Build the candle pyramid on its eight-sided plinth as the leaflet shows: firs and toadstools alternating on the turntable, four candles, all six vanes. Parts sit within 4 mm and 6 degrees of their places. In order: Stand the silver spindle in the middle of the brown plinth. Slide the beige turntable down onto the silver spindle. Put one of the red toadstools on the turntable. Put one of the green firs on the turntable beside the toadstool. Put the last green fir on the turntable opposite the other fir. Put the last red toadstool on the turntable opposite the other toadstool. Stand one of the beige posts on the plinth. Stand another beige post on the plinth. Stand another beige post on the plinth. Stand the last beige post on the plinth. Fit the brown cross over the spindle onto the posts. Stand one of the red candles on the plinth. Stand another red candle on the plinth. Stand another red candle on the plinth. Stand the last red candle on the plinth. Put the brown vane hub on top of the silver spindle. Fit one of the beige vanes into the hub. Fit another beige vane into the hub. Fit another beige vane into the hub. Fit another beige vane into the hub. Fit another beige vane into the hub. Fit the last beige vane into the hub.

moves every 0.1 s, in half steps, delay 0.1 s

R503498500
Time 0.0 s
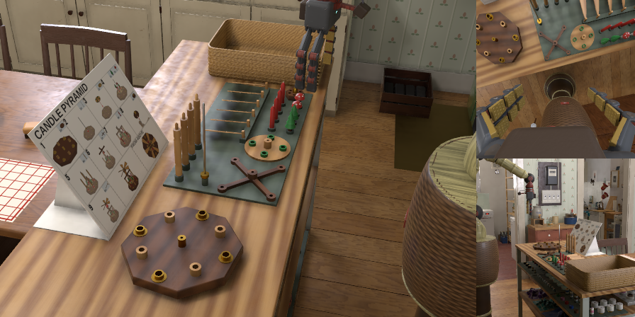C535 R544638533500600500544500590132e634523504

B500503506
B500510521
R502496499 B500518539
B500525552
B500527557
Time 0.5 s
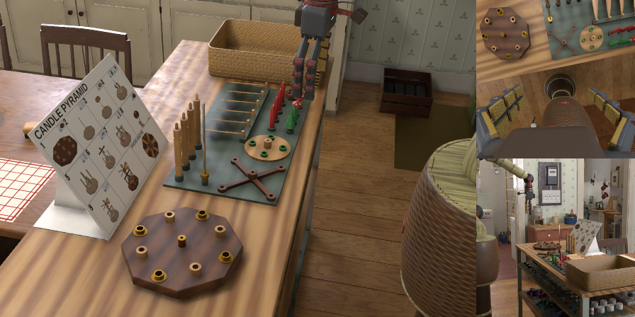C535 R539638521500600499537501593132e631523499

B500525553
B500519540
B500511521
R507496513
hold
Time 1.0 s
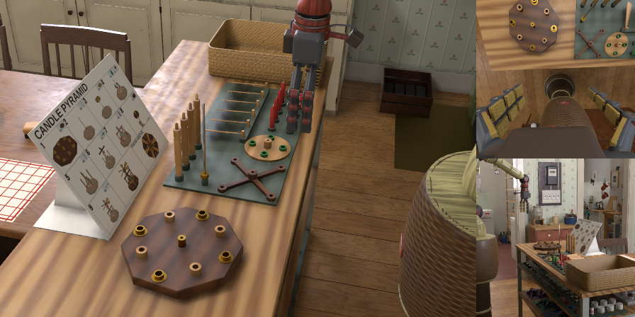C535 R533638494500600501523499597132e627523486

hold
hold
hold
hold
hold
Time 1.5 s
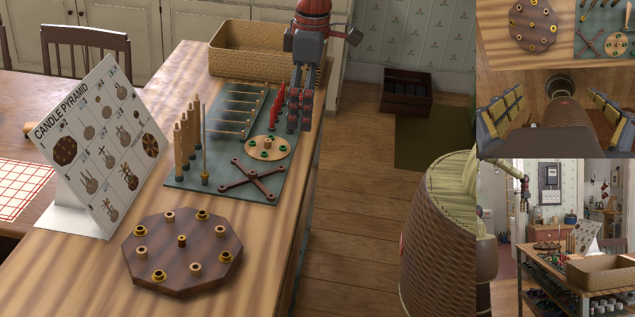C535 R533638495500600500523500597132e627523486

hold
hold
R502488503
R501478504
R493474515501496504500
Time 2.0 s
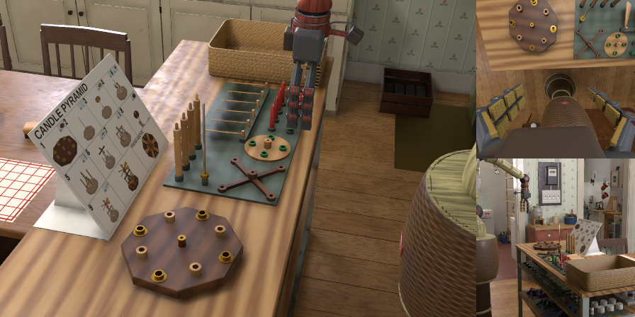C535 R533637495500600500523500597132e627523486

R485482528502492506460
R476502542503490510460
R465526554502486513460
R458550565503484518500
R451566572504482519460
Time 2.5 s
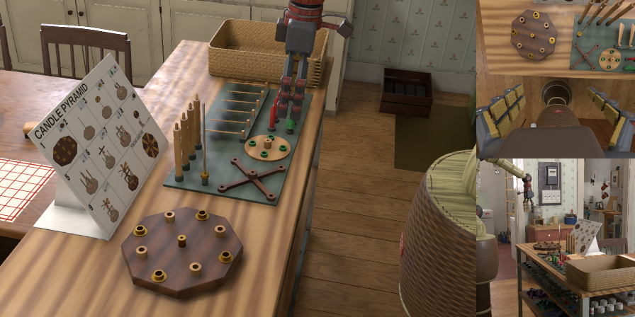C535 R526638505491600501514501599128e625523487

R450572575504480522460
R450574575502480523460
R452576574501480522460
R452576574501480522460
R452578574501482522460
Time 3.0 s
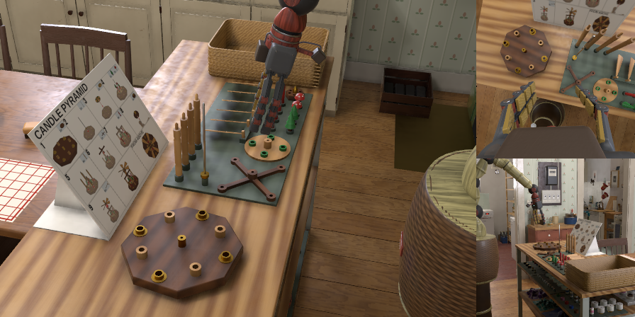C535 R511658524474597498496501600085e610529495

R452578574501482522460
R456582569501482522460
R459588564500484520468
R467596553499486516500
R474598543499488513500
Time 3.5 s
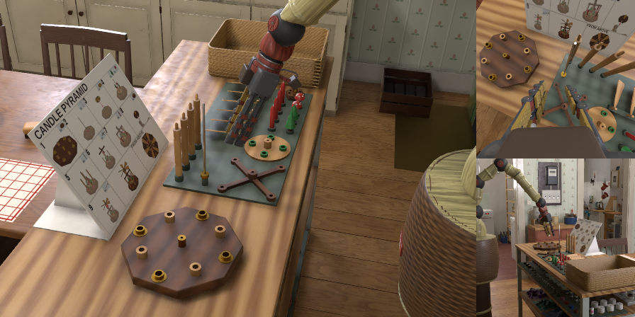C535 R498681542459591491479500598039e593542510

R483588527500492510500
R492574516500496507500
R497554507
R501538502
R500518497
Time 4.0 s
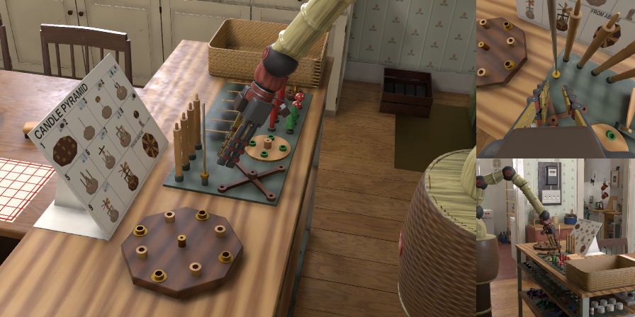C535 R494701548455588488474500597030e583559520

R502508496501500502500
R502502499
hold
hold
hold
hold
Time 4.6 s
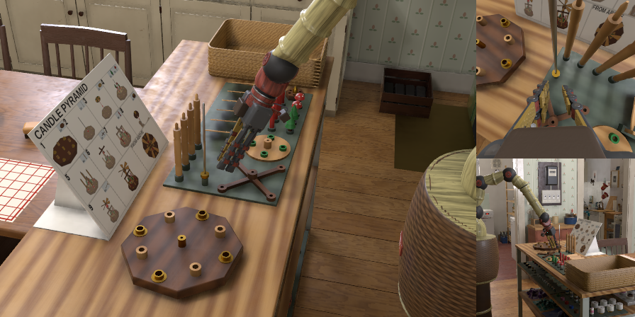C535 R494704548454588488474499597030e582562521

R503496498
R505494497
hold
hold
R502496499
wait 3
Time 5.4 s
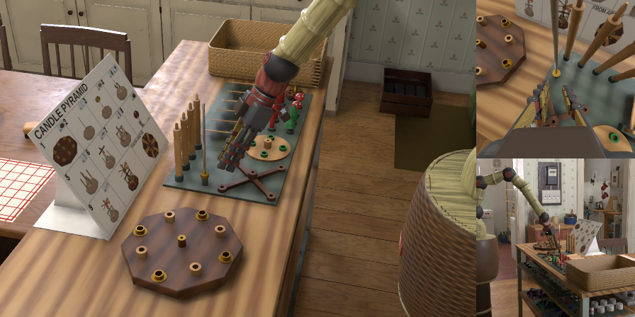C535 R494703548454588488474500597030e583561521

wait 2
R490496497
R478494496
R464494494
R457494491
R456494490500500500500
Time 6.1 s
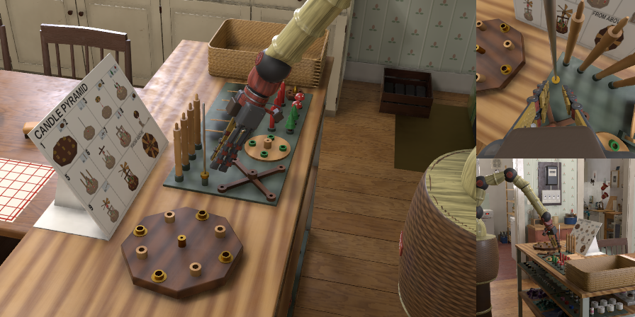C535 R490703547454588488474500597030e580562521

R464494491
R478494494
R489494495
hold
hold
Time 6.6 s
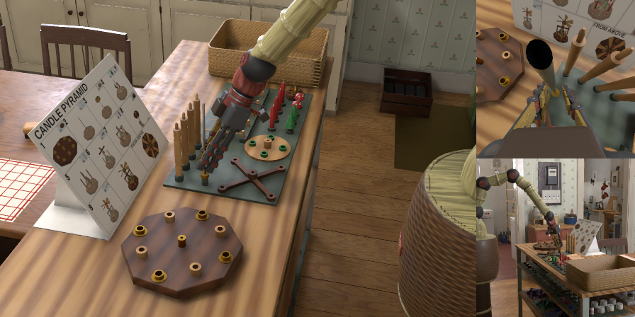C535 R481703545454588488474500597030e575563520

hold
R502496499500500500470
hold
hold
hold
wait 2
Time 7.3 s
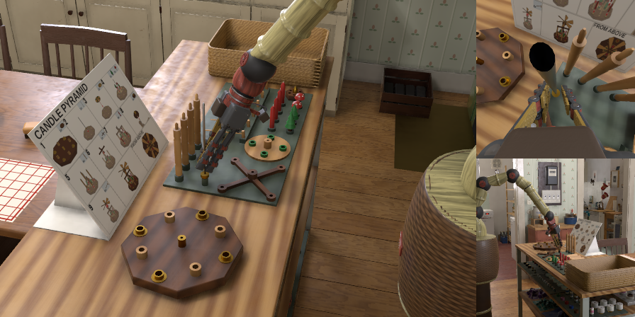C535 R481702545454588488474500597023e575563520

hold
hold
hold
hold
hold
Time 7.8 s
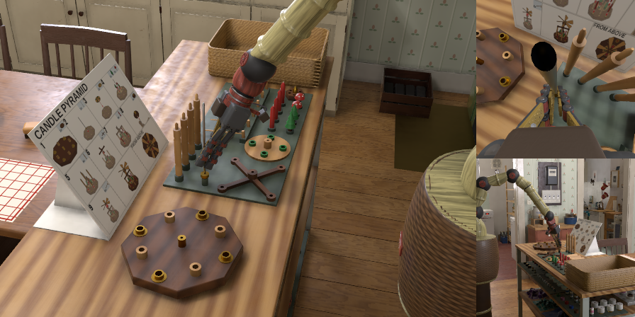C535 R481702545454588488474500597005e575563520

hold
R503488500
R503476500
R502458499
R501442494
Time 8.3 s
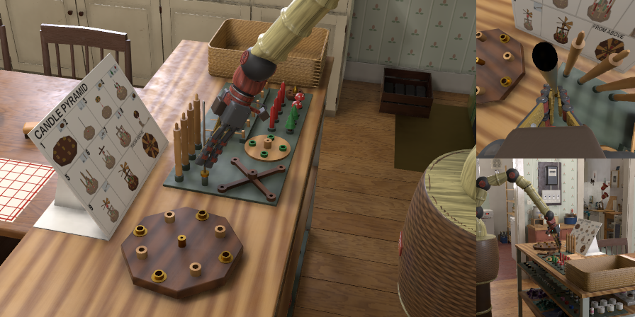C535 R481701545454588488474500597005e576562519

R500434476500496500500
R497438451500492500500
R490448421500486500500
R487458399500482500500
R484470386499478498500
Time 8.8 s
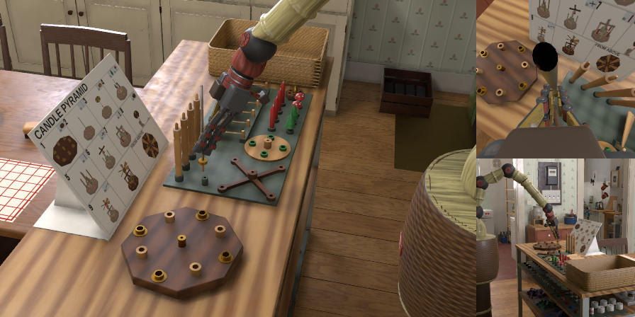C535 R480686536455588486469499595005e581553513

R484478381497478500500
R485482380498478501500
R488486383498478501500
R487494386498478501500
R486504392498480501500
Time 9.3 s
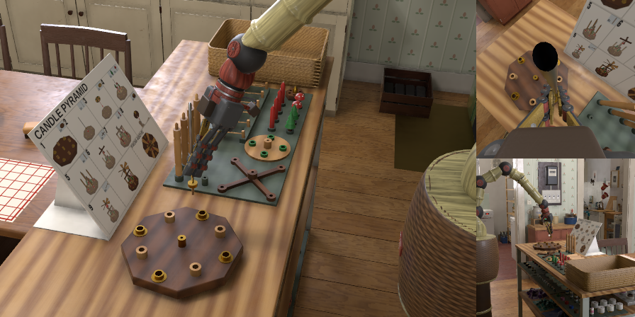C535 R476681504459588478451499587005e580549500

R490518411498484501500
R493530436498488501500
R497532465498492501500
R500526486498496501500
R503516498
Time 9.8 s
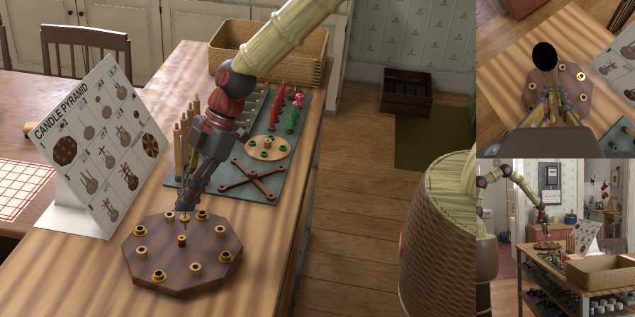C535 R473687482462588472440499580005e575553493

R504508502
hold
hold
hold
hold
hold
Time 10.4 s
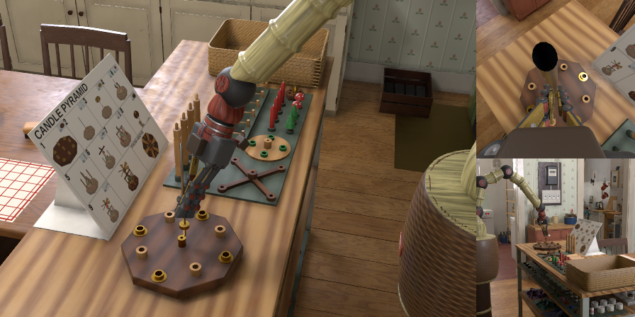C535 R473690482462588472439499579005e574555493

R503496505
hold
hold
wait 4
R495498503
R491500504
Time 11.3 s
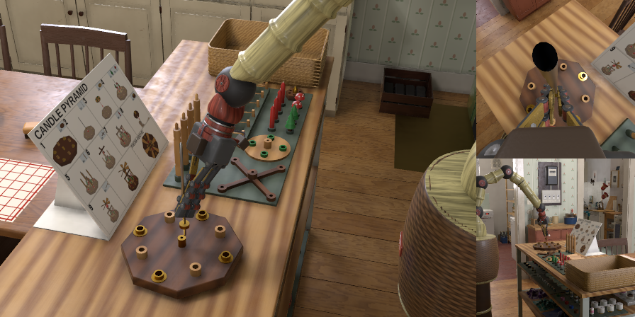C535 R473690482462588472439499579005e574555493

R493502505
R500500503
R503500500
R503500500
R504502502
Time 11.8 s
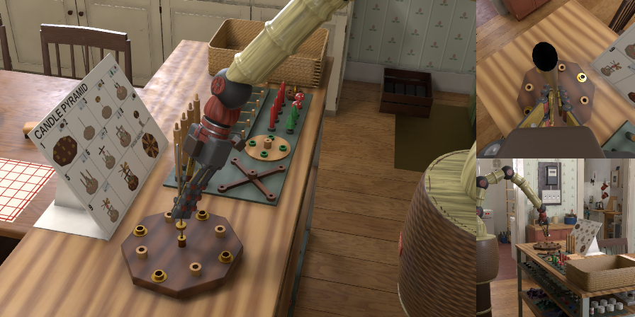C535 R471691483462588472439499579005e572556493

R502504503
R501506502
R503506500
R503504500
hold
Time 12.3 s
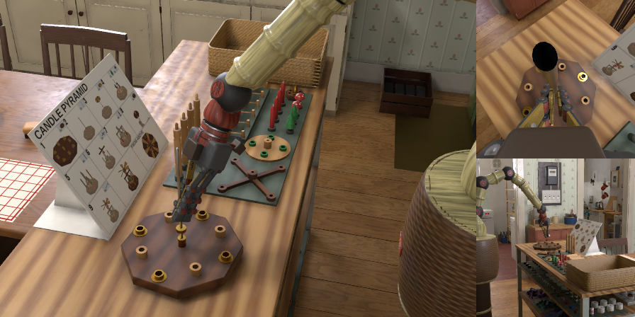C535 R471693483462588472439500579005e571558493

R504496502
hold
hold
R503504500
R503512500
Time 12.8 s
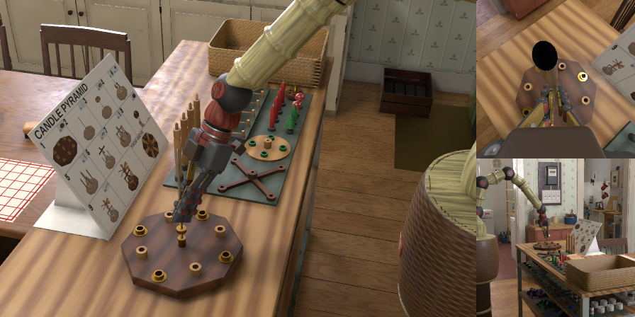C535 R471694483462588472439499579005e571558493

R503516500
R502514503500500500524
R504506502
hold
hold
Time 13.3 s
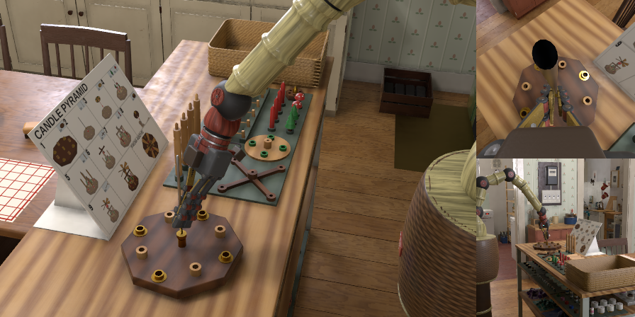C535 R471697483462588472439499579005e570560494

hold
hold
hold
hold
hold
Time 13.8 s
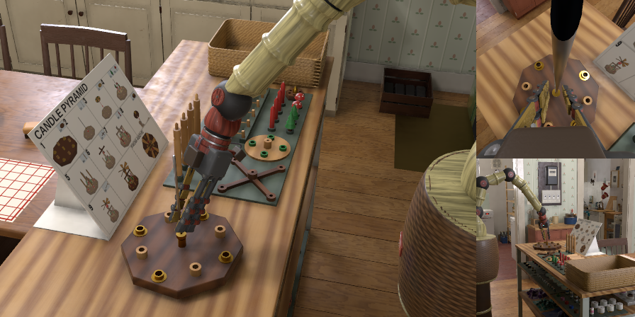C535 R471697483462588472439499579030e570560493

hold
R510496507
R520496515
R532496524
R537496528
R528486522
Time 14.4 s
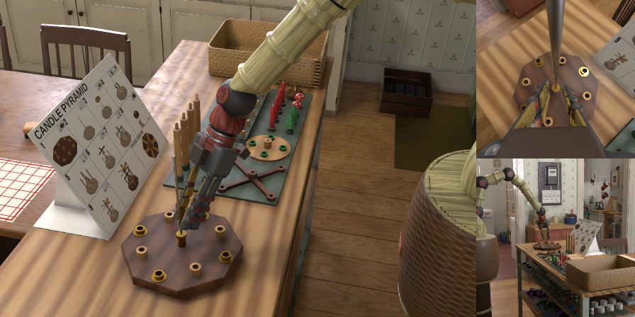C535 R475697486462588472439499579030e572559495

R516476516500498500506
R516462526500494500500
R524456547499492498500
R538460576499486498500
R548476598500482500500
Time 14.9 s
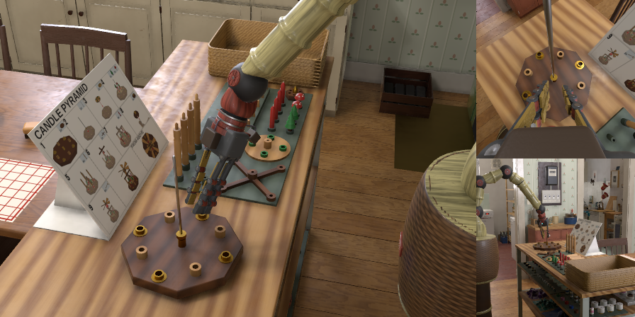C535 R480692491463588471437499578030e578555498

R553492612500480500500
R556500615500478500500
R557506617502478499500
R557508617502478499500
R558508616500478497500
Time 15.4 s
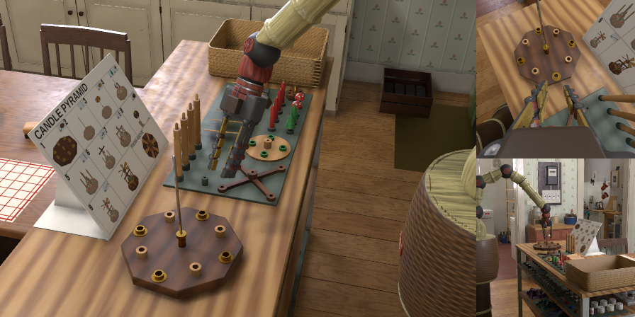C535 R493689522469588464423499564036e583555513

R558508616499478498500
R556508615500478500500
R556508615503478500500
R556508615502478499500
R557510614502478499500
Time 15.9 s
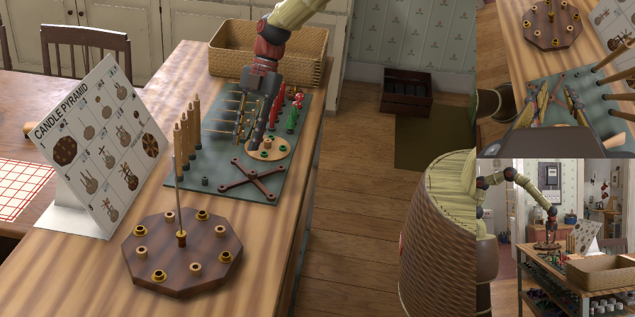C535 R508691553477588458412500547036e585562531

R553516612502480499500
R551522606502480499500
R543534587502482499500
R535542566503486500500
R521542536
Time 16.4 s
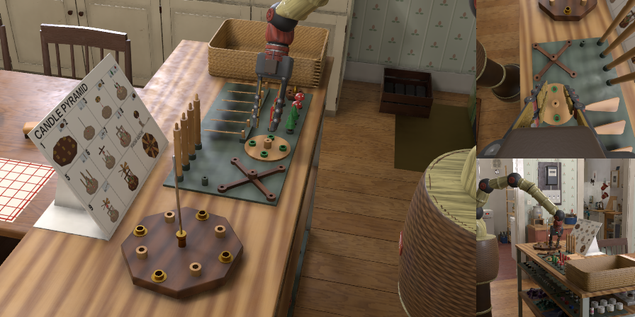C535 R521697583486588454405500530036e585573549

R509534516503496500500
R502520503
R502510499
Re488502514
hold
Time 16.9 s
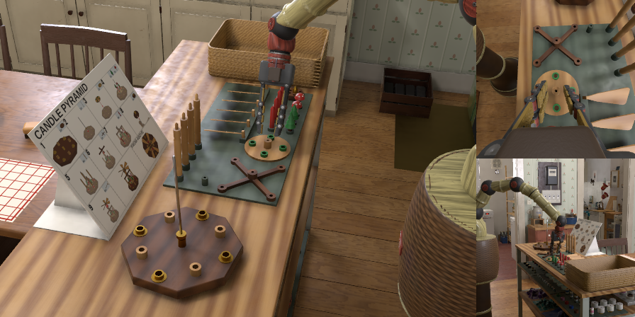C535 R524705588488588455403500526036e585580554

hold
hold
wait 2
R502496496
R501496494
R501496494
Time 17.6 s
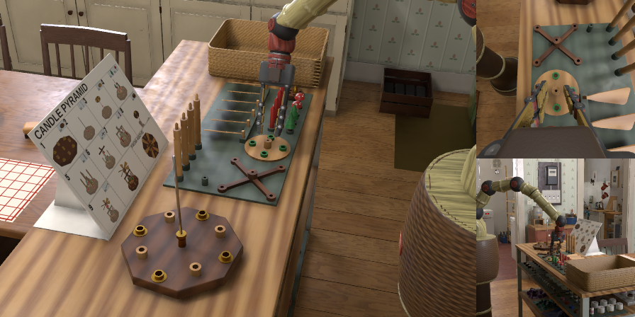C535 R524705588488588455403500526036e584579554

hold
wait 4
R500508497
R500520497499502498500
R500530497
R499528498
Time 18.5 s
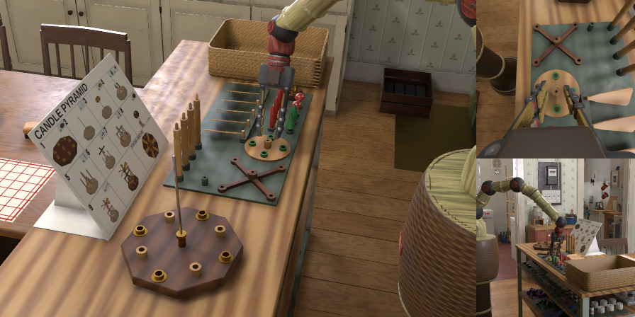C535 R524708588488588454404500526036e583581555

R500520497
R502510496
hold
hold
R502498496501500502464
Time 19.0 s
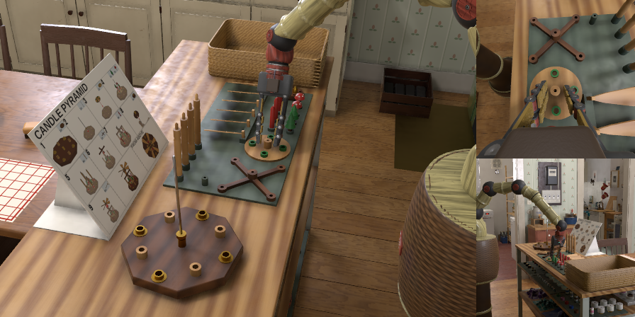C535 R523713588488588454404501527036e582584556

hold
R500498497500500500500
hold
hold
hold
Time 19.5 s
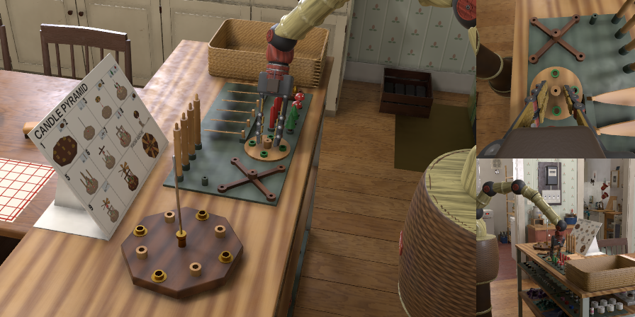C535 R523713588488588454404501527033e582584556

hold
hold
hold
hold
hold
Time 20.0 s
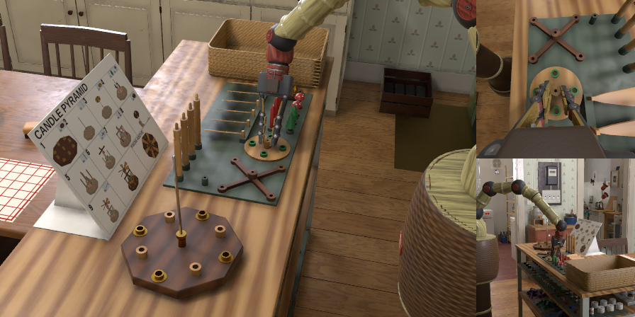C535 R523713588488588454404501527021e582584556

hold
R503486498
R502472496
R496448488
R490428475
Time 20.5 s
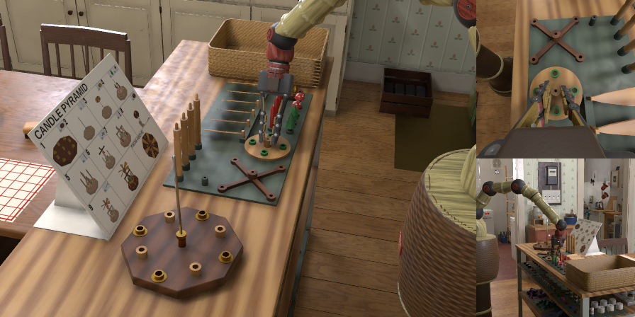C535 R523711588488588455404500527022e583583556

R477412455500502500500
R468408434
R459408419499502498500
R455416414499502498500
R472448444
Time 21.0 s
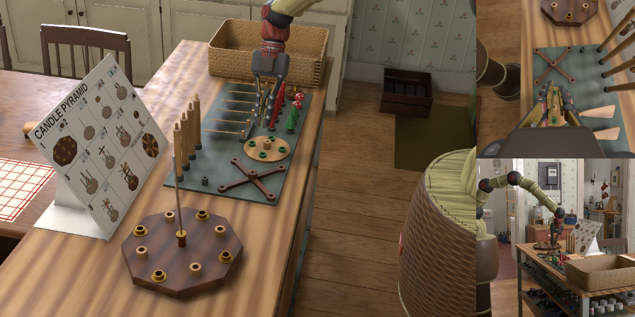C535 R517690574487588455404500528006e584567543

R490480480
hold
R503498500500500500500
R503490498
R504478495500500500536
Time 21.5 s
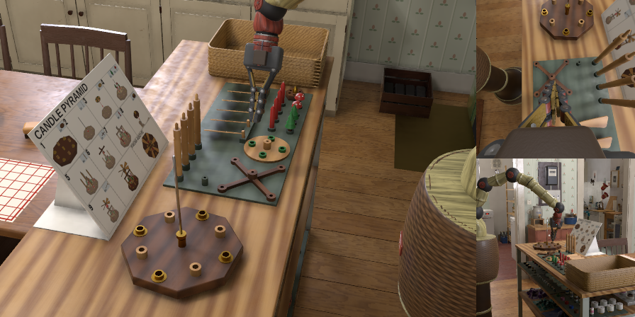C535 R513684568487589455404501529000e584563538

R506470505
R513470518
R519490533500502500500
R525518546
R531552554500504500500
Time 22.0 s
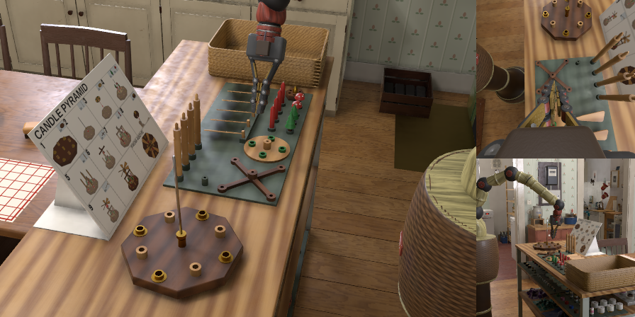C535 R515679571487589456404501529005e586561539

R533574563501504502500
R530582552
R522578538501502502500
R514564520
R508546504
